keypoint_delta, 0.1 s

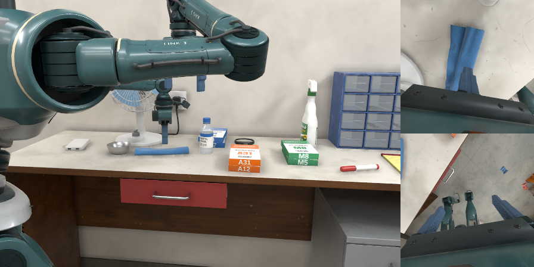R -42 75 906, 0 100 0, 72 0 -69, 110. L -130 311 1266, 0 100 0, 15 0 -99, 0. Base. Camera 469, 0 22 98, 100 -1 0

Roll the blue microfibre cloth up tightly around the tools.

R500500500 L501514491 B500500500
